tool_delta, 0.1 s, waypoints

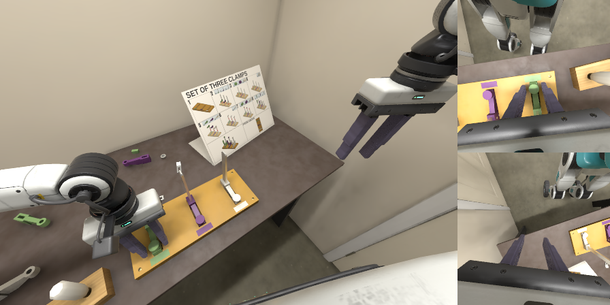R 301 271 264, 0 100 0, -100 0 -8, 50. L -193 459 112, 7 99 -12, -84 0 -53, 42. Base. Camera 1339, 0 72 70, 100 0 0

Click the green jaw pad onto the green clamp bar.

R500500500 L499500499500500500460 B500500500
